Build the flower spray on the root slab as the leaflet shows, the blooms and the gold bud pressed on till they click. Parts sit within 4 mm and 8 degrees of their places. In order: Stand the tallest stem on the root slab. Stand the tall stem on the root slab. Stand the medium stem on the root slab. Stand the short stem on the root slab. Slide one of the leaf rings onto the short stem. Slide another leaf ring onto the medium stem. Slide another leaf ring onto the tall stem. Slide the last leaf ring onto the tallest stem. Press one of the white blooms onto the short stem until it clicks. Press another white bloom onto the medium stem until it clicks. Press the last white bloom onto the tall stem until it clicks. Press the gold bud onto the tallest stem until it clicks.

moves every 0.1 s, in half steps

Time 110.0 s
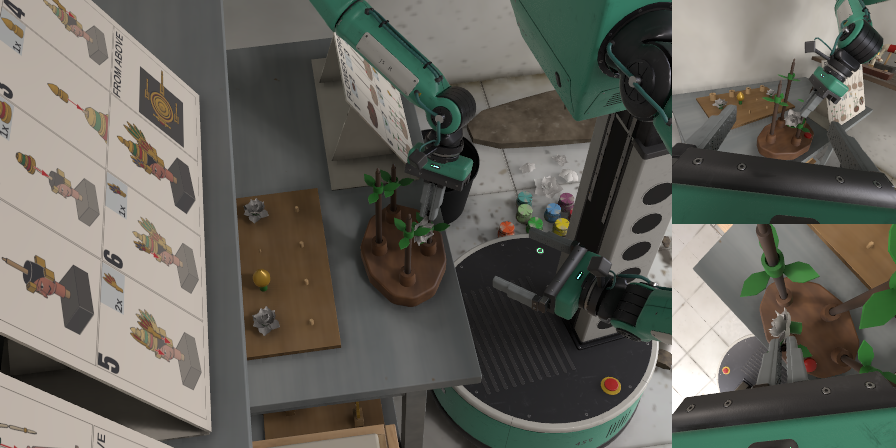C553 R530831506483592465410500544007e478745586 L560803463420511559559500581110e635726380

L488540534500500500476
L481562549
L477576561500500500485
L473582568e450614519
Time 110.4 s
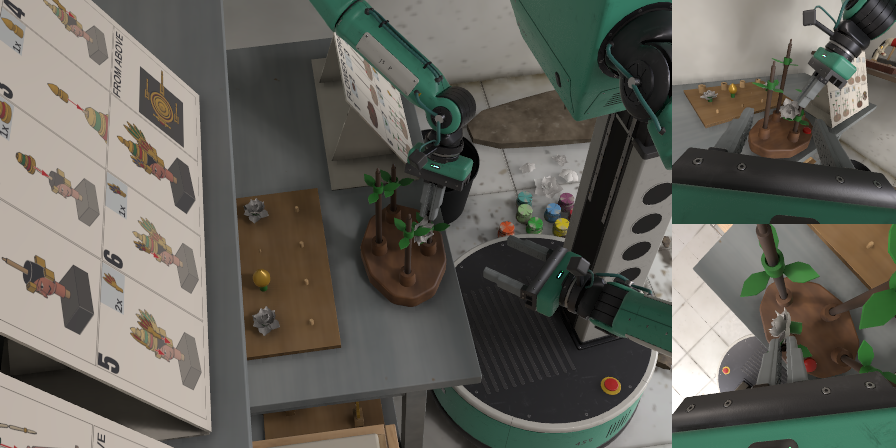C553 R530831506483592465410500544007e478745586 L555818474420510559559499581071e629745381

L470578568498500500495e452608528
L460568566
L456558565
L460538552
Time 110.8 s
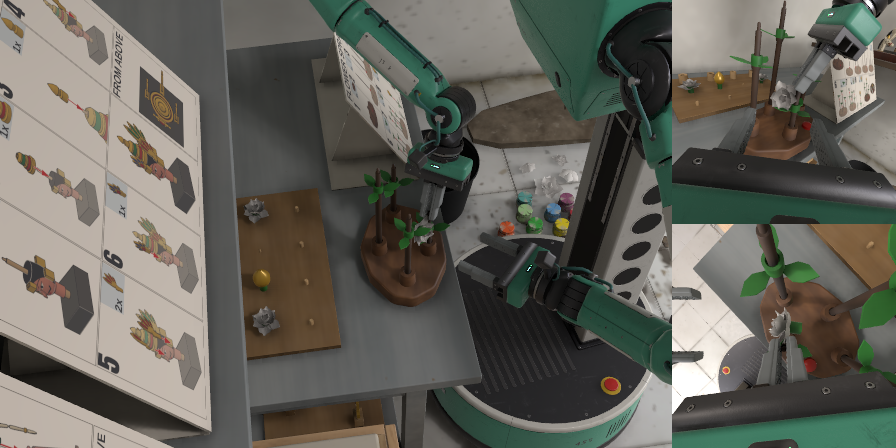C553 R530831506483592465410500544007e478745586 L546832488420510559559500581066e619767388

L471522535
L485510518
L497502508
L502498502500500500500
hold
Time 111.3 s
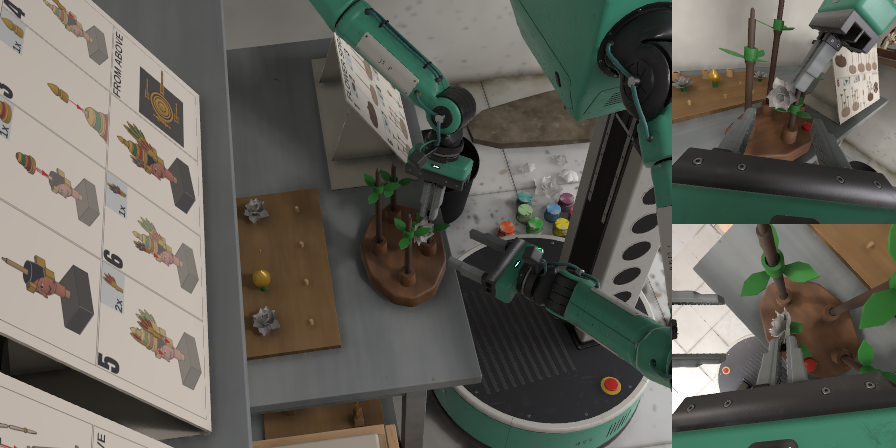C553 R530831506483592465410500544007e478745586 L542834491420510559559500581066e616773391

hold
L483500513500500500497
L467500525
L460500531500498502500
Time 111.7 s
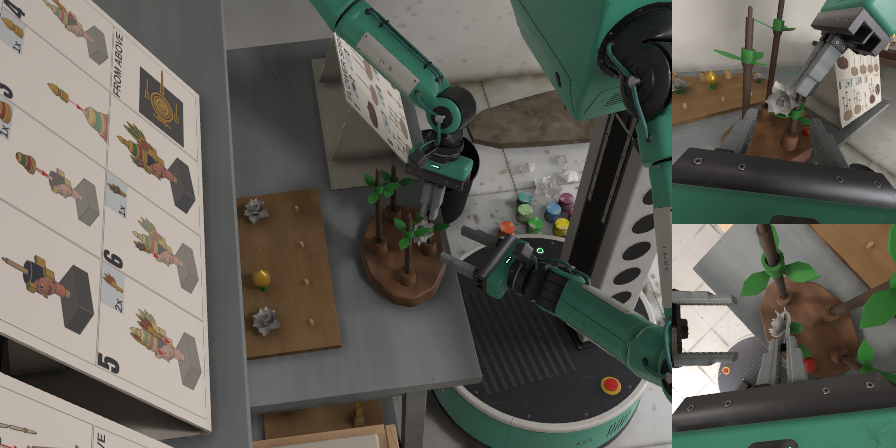C553 R530831506483592465410500544007e478745586 L538834494420510559559500581063e615775393

L462502532500498502497
L466502529
L469500525
L476502520500500500500
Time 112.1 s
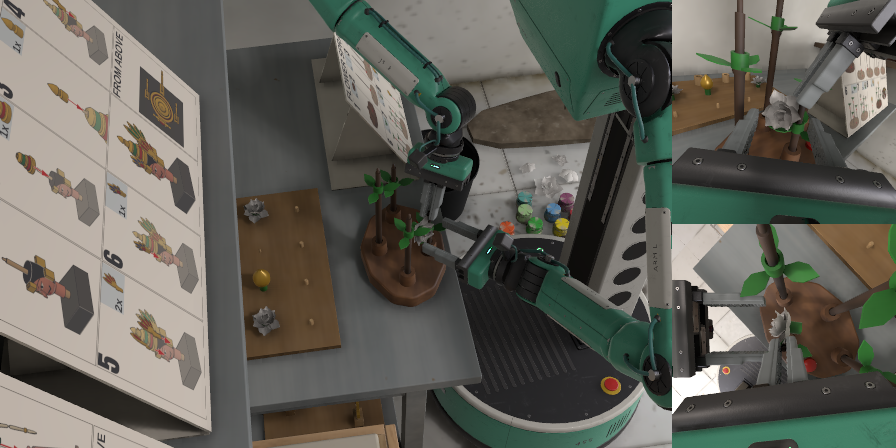C553 R530831506483592465410500544007e478745586 L530835500419509558559500581060e611781397

L483502515
L485500514
L488498512
hold
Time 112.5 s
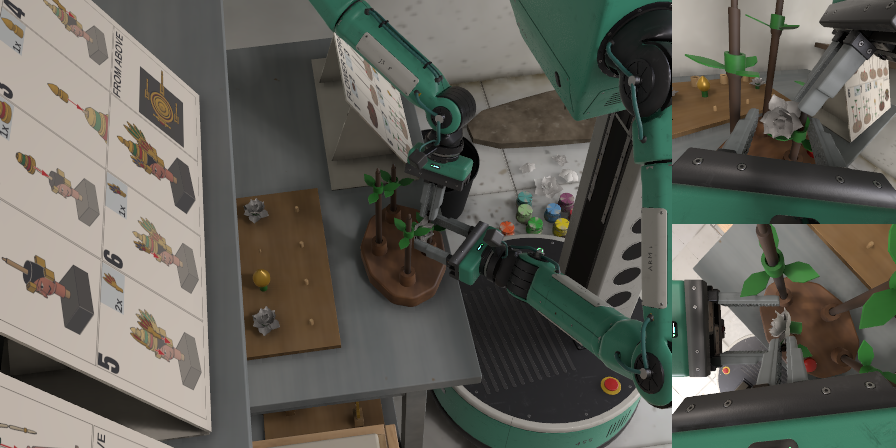C553 R530831506483592465410500544007e478745586 L527835502419509558559500581060e609784399

L499500504
hold
hold
L502498502500500500497
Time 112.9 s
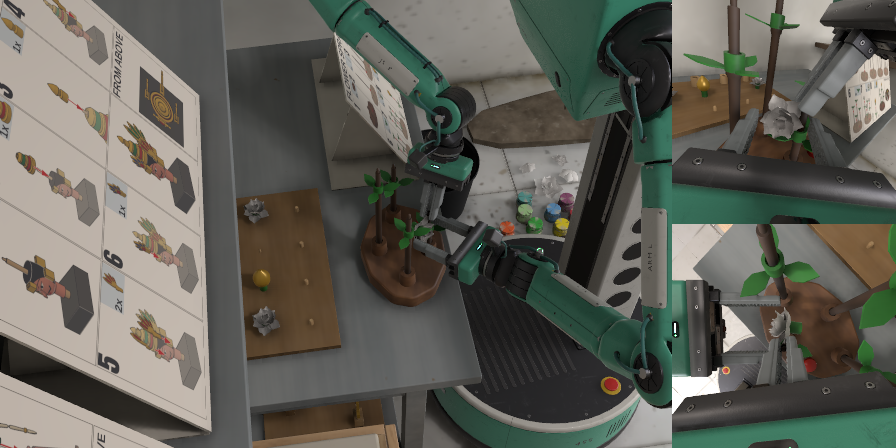C553 R530831506483592465410500544007e478745586 L527835502419509558559500581060e608784399

hold
L502498502500500500497
hold
L502498502500500500497
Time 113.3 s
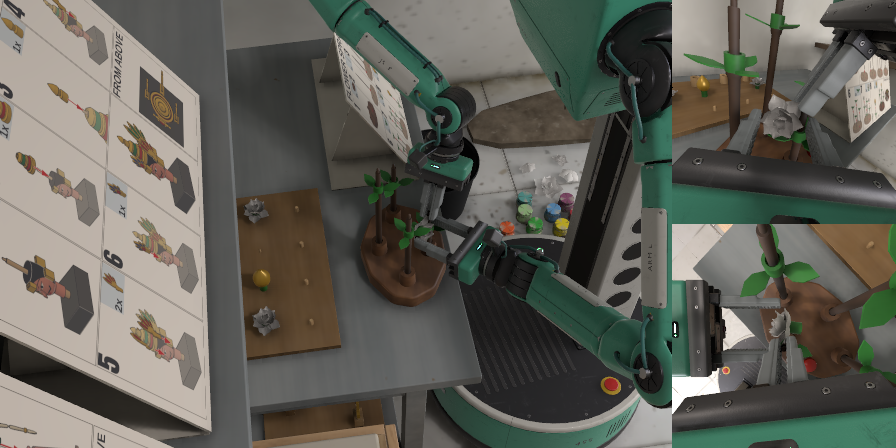C553 R530832506483592465410500544007e478745586 L527835502419509558558500581051e608784399

hold
L501498504500500500497
hold
L503498505500500500497
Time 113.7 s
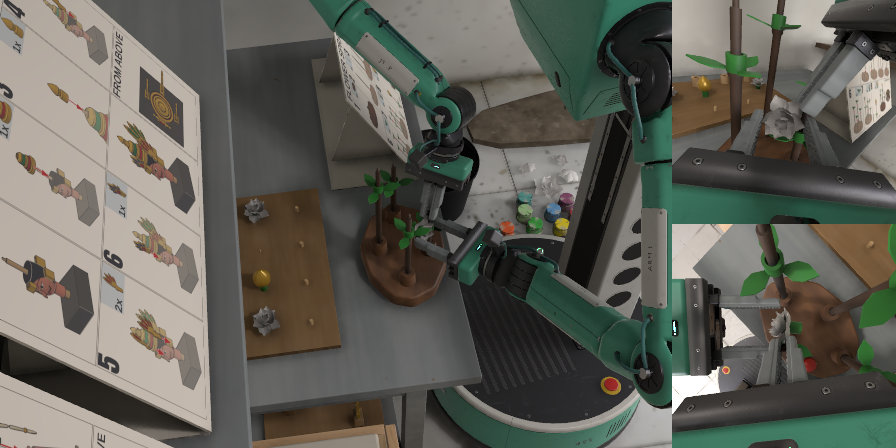C553 R530832506483592465410500544007e478745586 L527835502419509558558500581049e609784399

hold
L503498505500502500497
hold
hold
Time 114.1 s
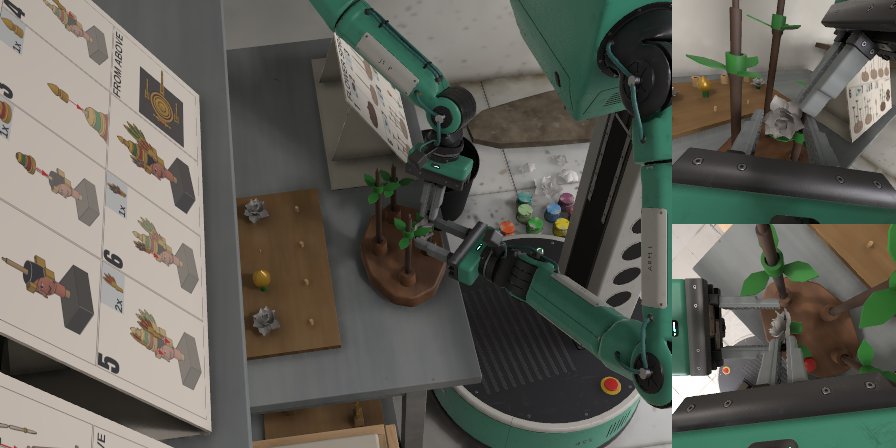C553 R530831506483592465410500544007e478745586 L527835502419509558558500581048e609784399

L503498505500500500516
hold
hold
hold
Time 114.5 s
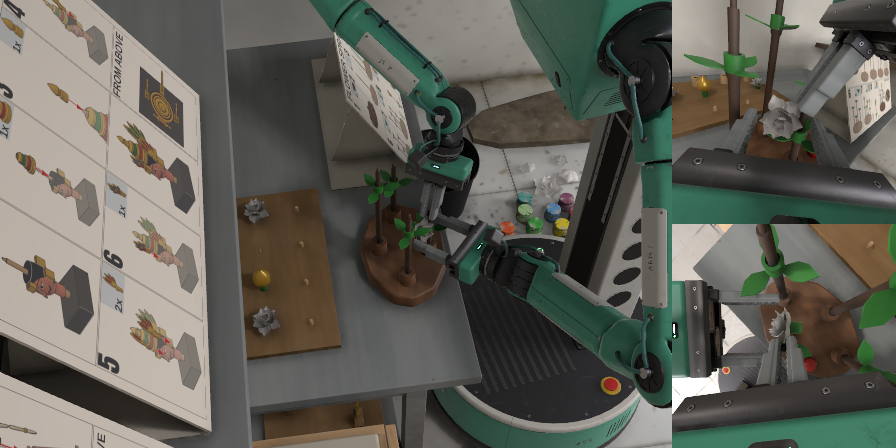C553 R530831506483592465410500544007e478745586 L527835502419509558558500581064e609784399

L500500502500502500500
L499502504505508497500
L499502504509514494500
L495502505514520492500
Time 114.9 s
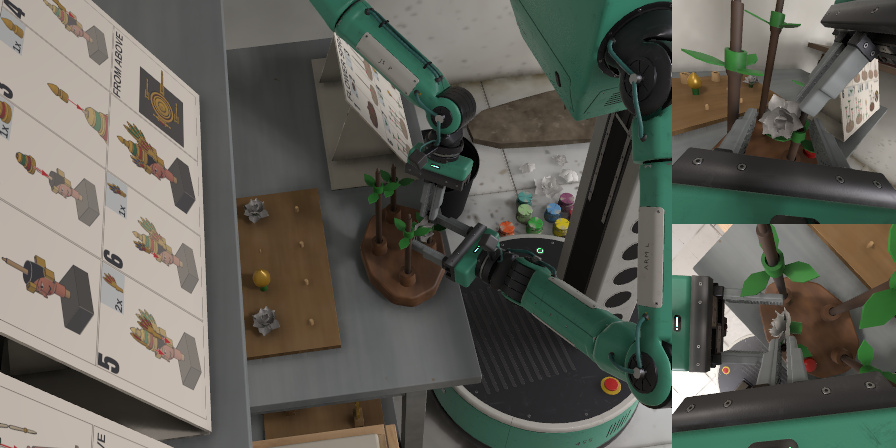C553 R530831506483592465410500544007e478745586 L527836502424509564564494577064e606783398

L497502506516522491500
L497500506514520490500
L497500504510516492500
L499500504
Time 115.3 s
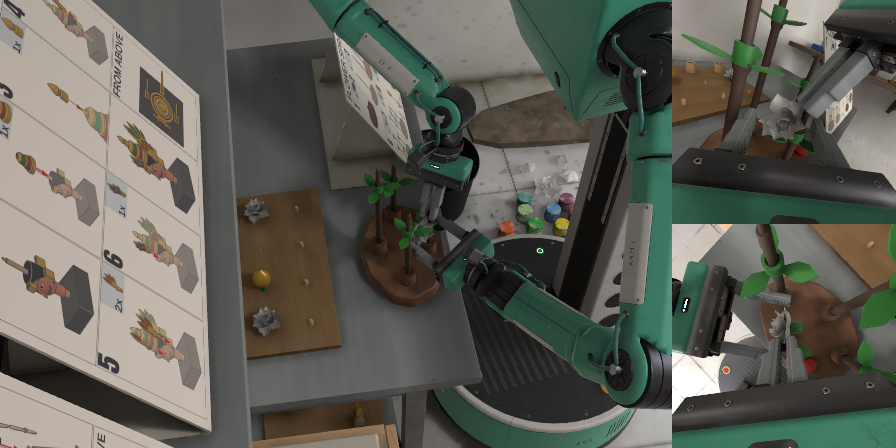C553 R530832506483592465410500544007e478745586 L525836503434507574573483567064e597778395

hold
L504500503500502500500
L502498502
hold
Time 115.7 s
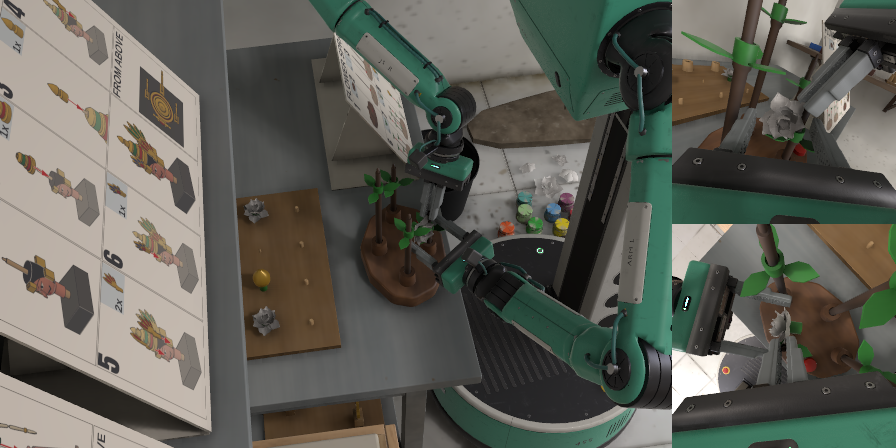C553 R530832506483592465410500544007e479745586 L526836503434507575573483566064e596778395

hold
hold
L502498502500500500495
hold
L500498502500500500495
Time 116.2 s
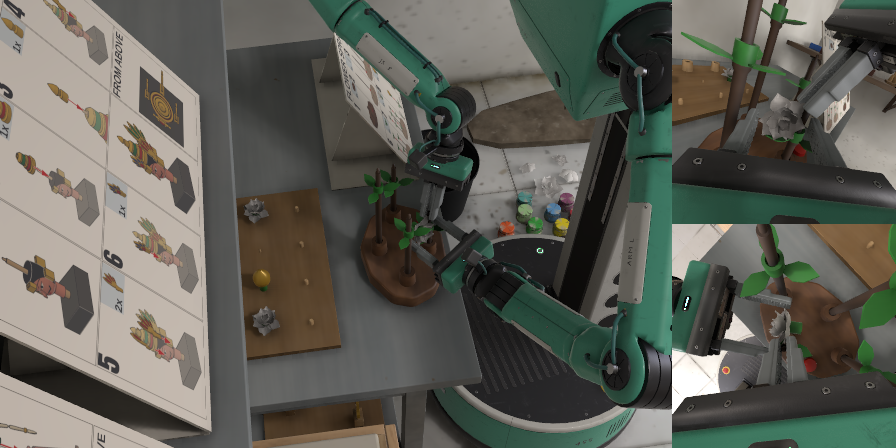C553 R530832506483592465410500544007e478745586 L526836503434507575573483566055e596778395

hold
L502498502500500500495
hold
L501498504500500500495
hold
L501498504500500500495
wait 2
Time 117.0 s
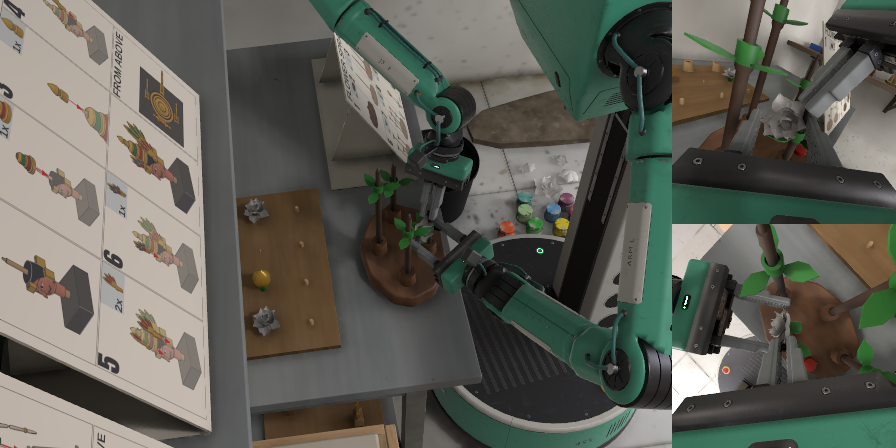C553 R530831506483592465410500544007e478745586 L526836503434507575573483566053e596778395

R502498502500500500510
R502498502500500500507
hold
hold
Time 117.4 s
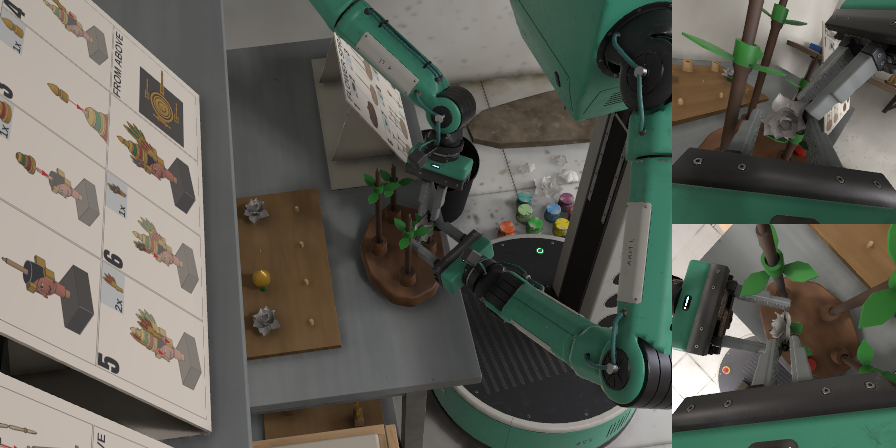C553 R530831506483592465410500544014e478745586 L526836503434507575573482566053e596778395

R503492505
R506478509
R508466514
R507460518
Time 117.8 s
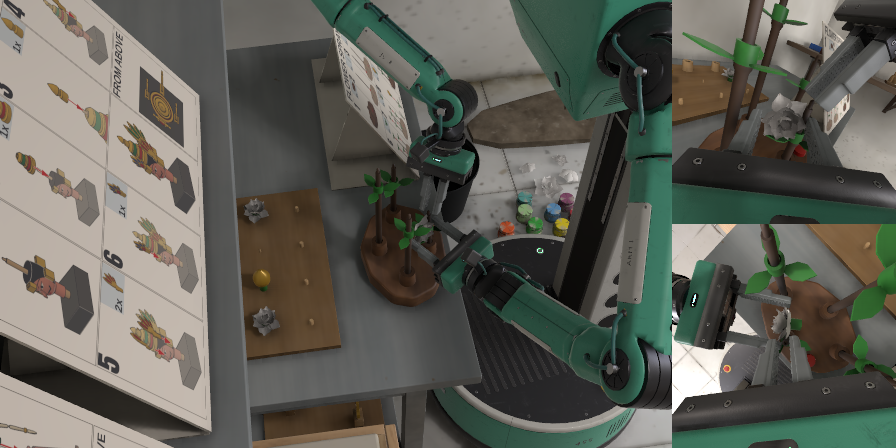C553 R531827508483592465410500544014e478743586 L526836503434507575573482566053e596778395

R507462518
R508466514
R506474509
R505486507
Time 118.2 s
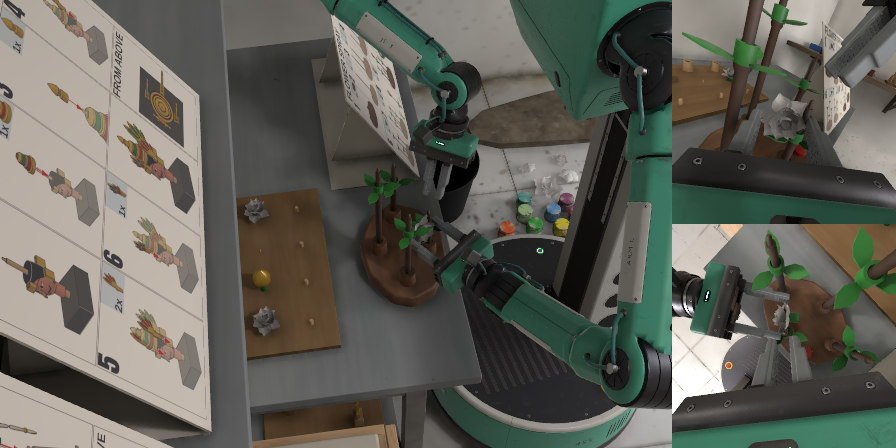C553 R532820510483592465410500544014e477738588 L526836503434507575573482566053e596778395

hold
hold
R494478509500508500500
R485458518500516498500
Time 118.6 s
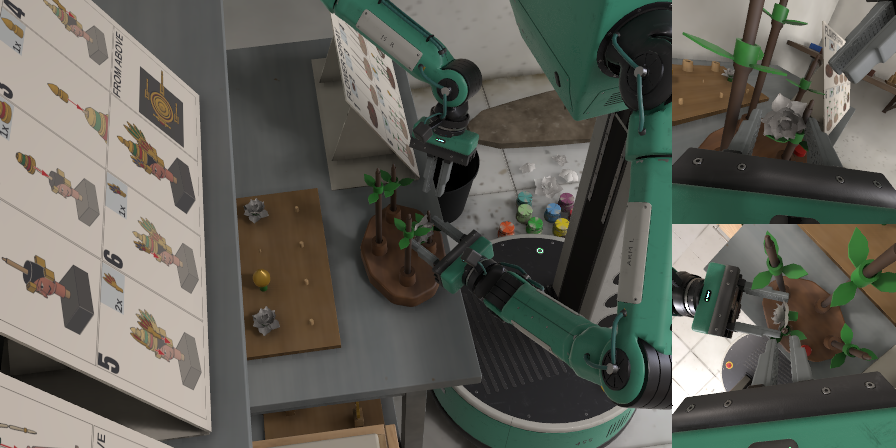C553 R532818511483592466411500546014e476737589 L525836503434507575573482566053e596778395

R457450527500522498500
R429454532500528498500
R410466535502532498500
R403480533502534498515
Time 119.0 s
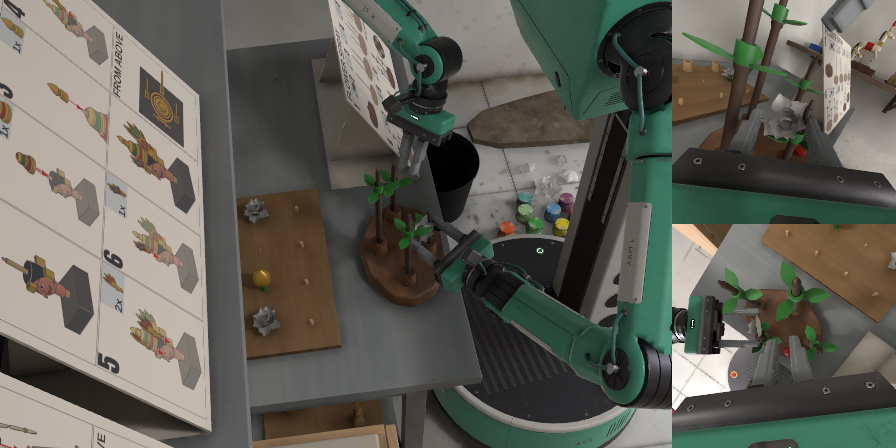C553 R518809517478593471422501563014e475727602 L526836503434507575573482566053e596778395

R399490531500534498500
R399498529500532498516
R401506529502532498500
R401510529502532498514
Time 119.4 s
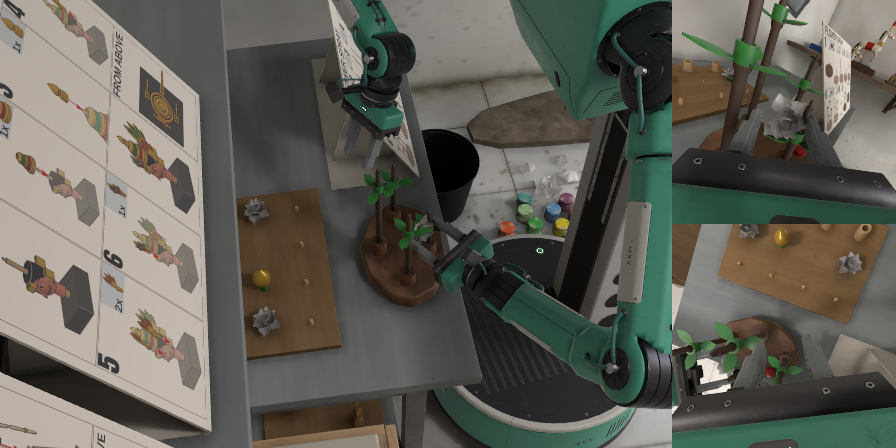C553 R495809523473594478441502581043e477724615 L525836503434507575573483566053e596778395

R402516527502532498500
R404524525502532498513
R406532526500532498500
R410538524500532498512
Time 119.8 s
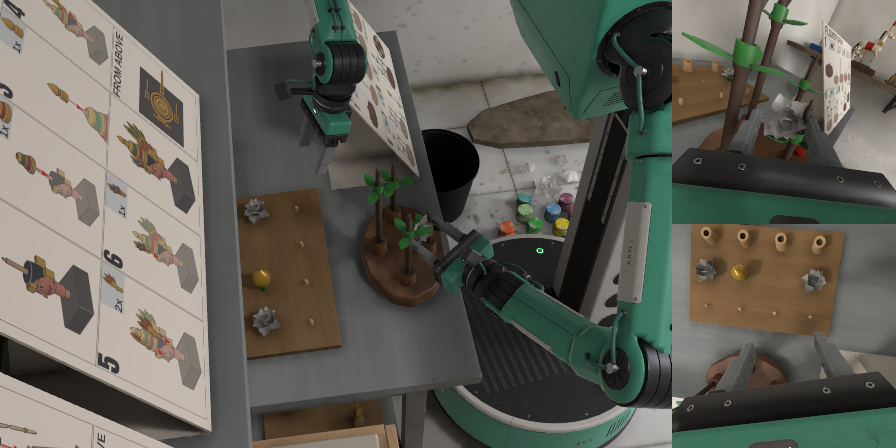C553 R473814528471595486462502593070e478725621 L525836503434507575573482566053e596778395

R416548524502532498500
R421556520502532500500
R430568518502532498500
R440576516500532498500
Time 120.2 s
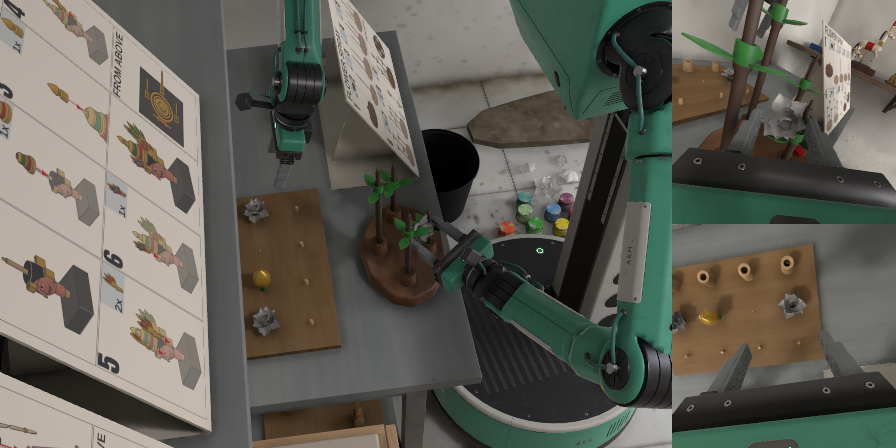C553 R456827533471595495486501599082e478733619 L525836503434507575573483566053e596778395

R453584512500526500500e502550468
R468582508502520500500e502548464
R481564505502512500500e503542470
R491544503e503530482
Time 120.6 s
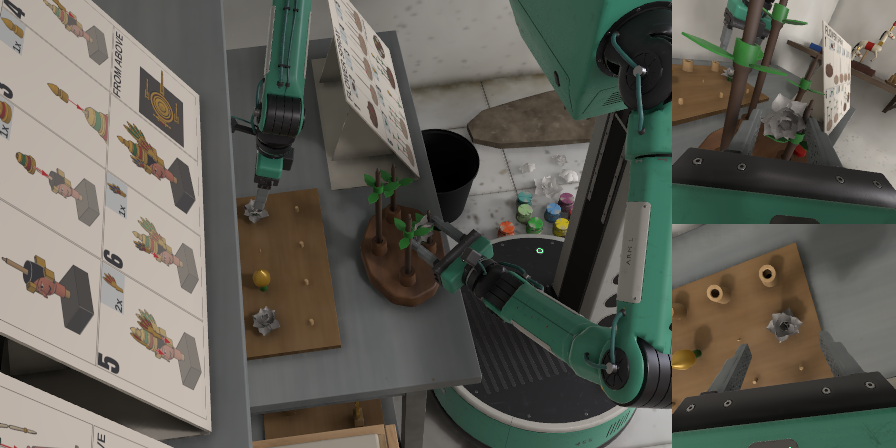C553 R447844535471596501502499600082e479743613 L525836503434507575573482566053e596778395

R498522502e502514490
hold
hold
hold
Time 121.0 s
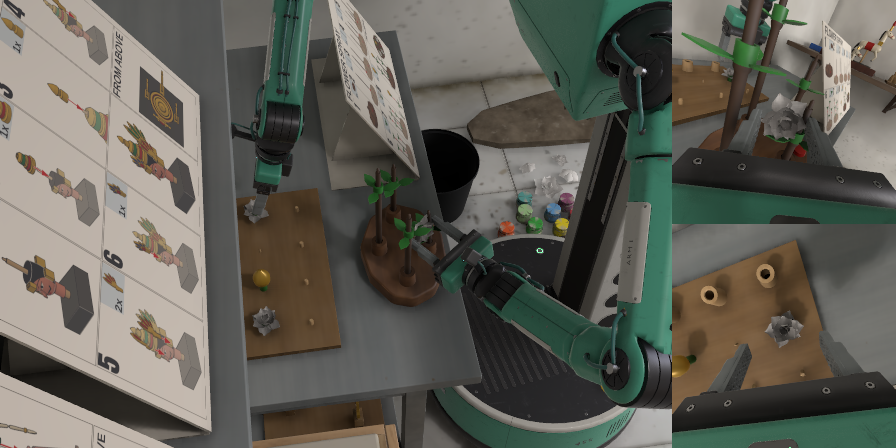C553 R447847535471596501502500600082e479744612 L526836503434507575573482566053e596778395

hold
hold
L507494495
L512490488
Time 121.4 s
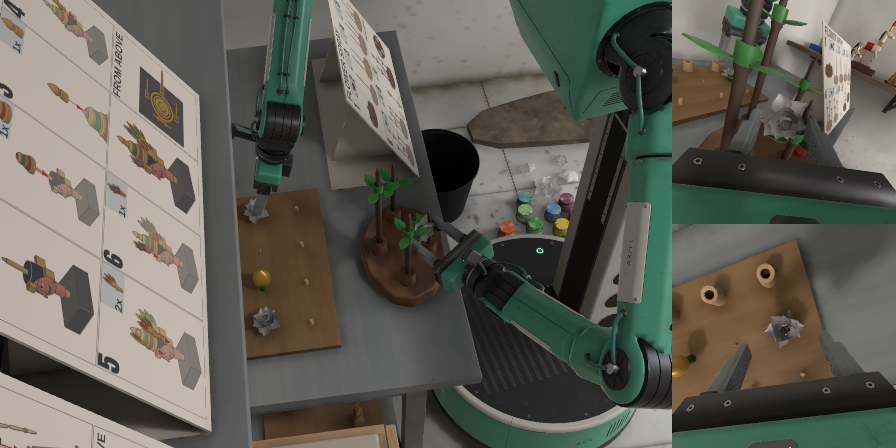C553 R447847535471596501502500600082e479744612 L526836502434507575573482566053e596777395

L519488485
L523486484
L535482488
L542480493
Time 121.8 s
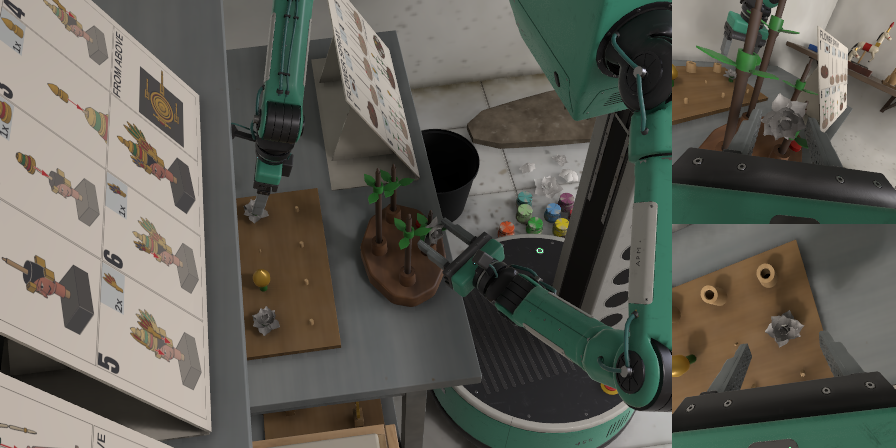C553 R447847534471596501502500600082e479744612 L531833499434507575573483566053e600773392

L536478502496498497500
L525480507492496490500e526486490
L512478510485492483500e538490493
L506476511480490478500e557500500
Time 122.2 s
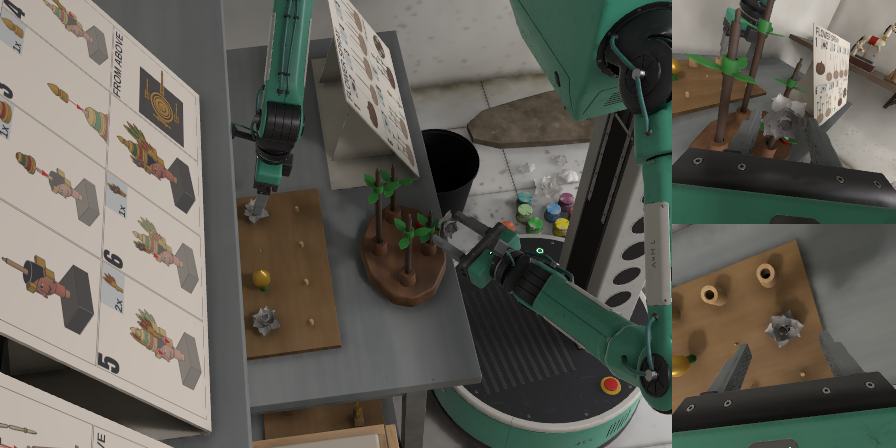C553 R447847534471596501502500600082e479744612 L536829500432516572570482569053e608771390

L506476511482492478500e546502502
L506478513485494481500e505494497
L502482511487494483500e461482489
L500484512484494479500e431476488
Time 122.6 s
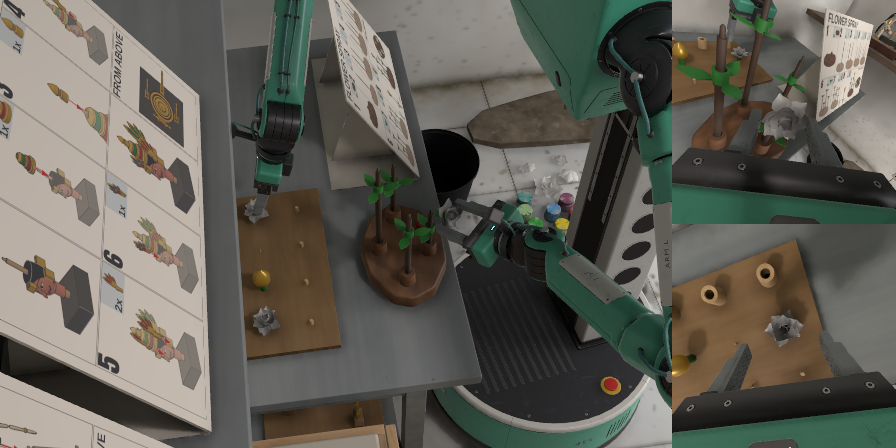C553 R447847535471596501502500600082e479744611 L537824502432534565563481575053e610769389

L499484514480494474500e414476491
L501484514479494472500
L501484514477494469500
L501486514477496467500
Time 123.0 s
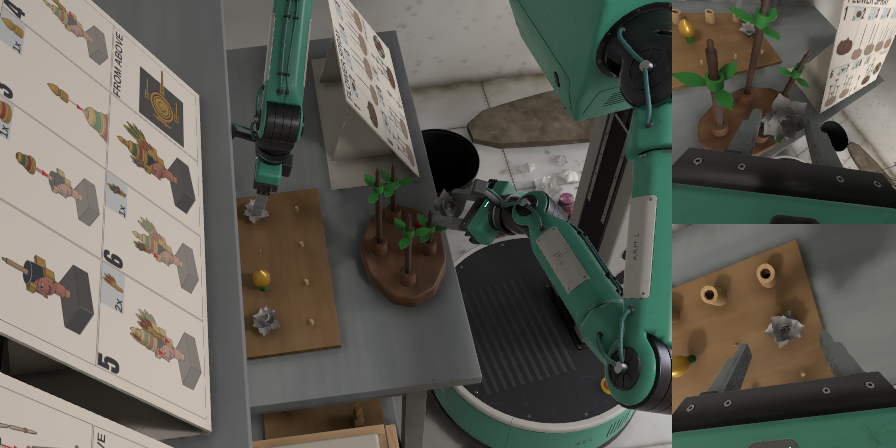C553 R447847534471596501502500600082e479745612 L537820505438556555555480581053e592765388

L501488514477498467500
L499490514479500468500
L500492512479500470500
L500492510479500472500
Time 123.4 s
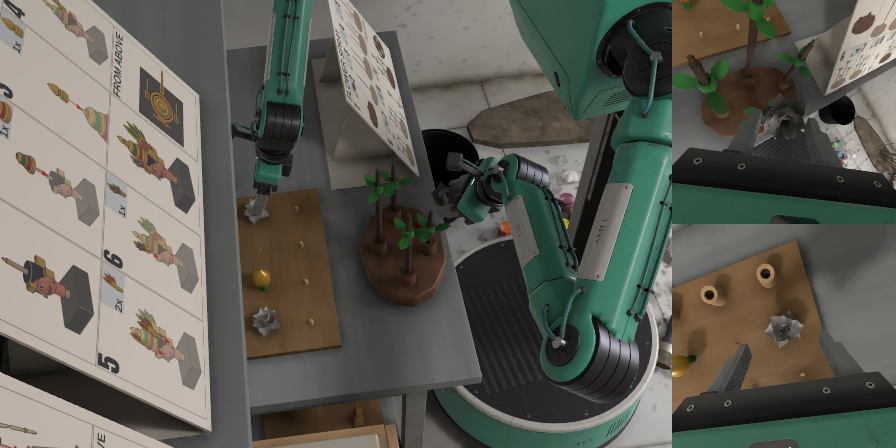C553 R447847534471596501502500600082e479744612 L536818507454577544550481585053e571760393

L501494508482498474500
L501496506485496479500
L501498504487496481500
L500498502487494481500
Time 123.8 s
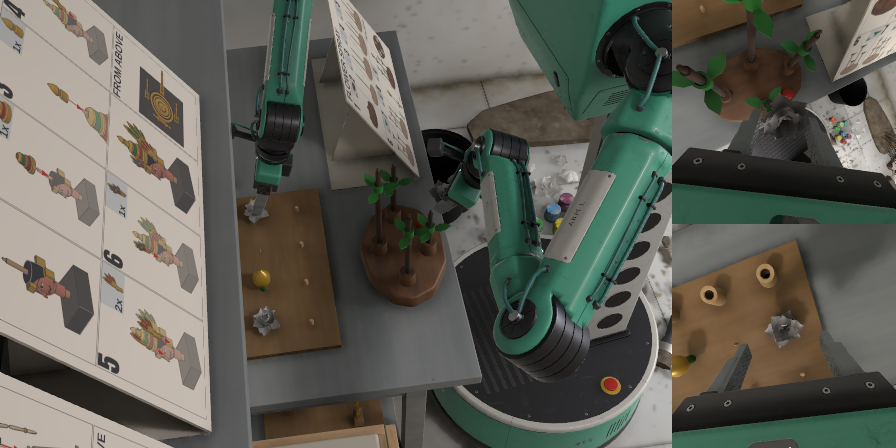C553 R447847535471596501502500600082e479744612 L536818508467588534545484588053e557757399

L500498500486490477500
L500500498484488475500
L501502496485486473500
L501500496485484471500
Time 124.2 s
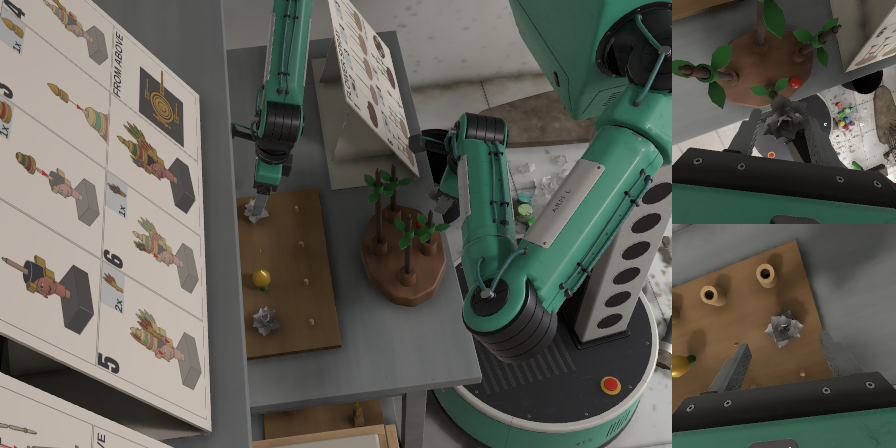C553 R447847535471596501502500600082e479744612 L536818508482596521534486593053e547754405

L501500496485482471500
L500500498490480478500
L502500500494476489500
L504498503497476495500
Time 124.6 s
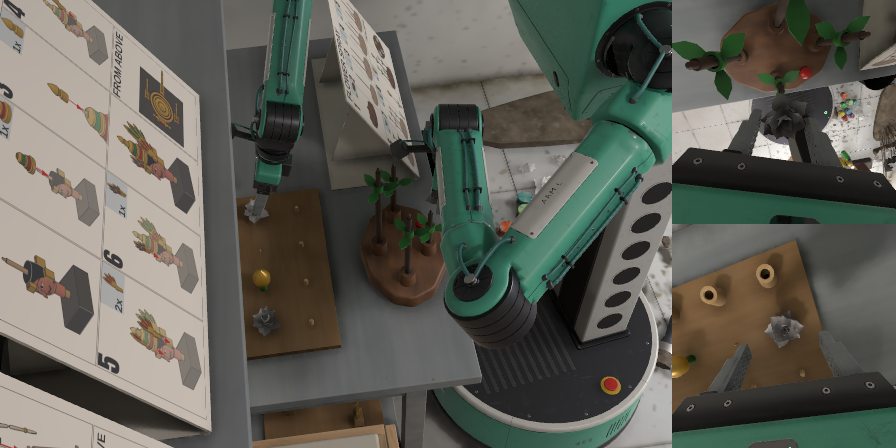C553 R446847535471596501502500600082e479744612 L536818507496599512517489598053e542754409

L502500500498482498500
L502500500500490500500
hold
hold
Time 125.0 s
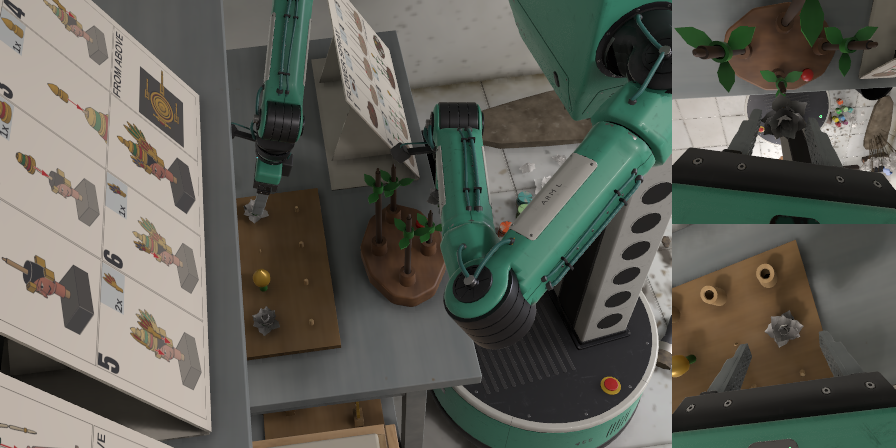C553 R447847535471596501502500600082e479744612 L536819507496599511508489599053e542755410

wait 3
L502498498
hold
hold
L500500500
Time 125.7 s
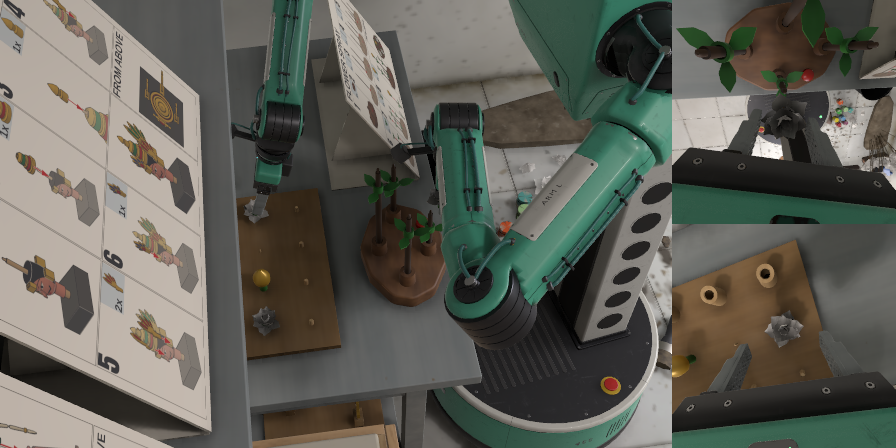C553 R447847535471596501502500600082e479744612 L536819507496599511508489599053e543755409

L487504502
L477508504
L479510504
L487512504
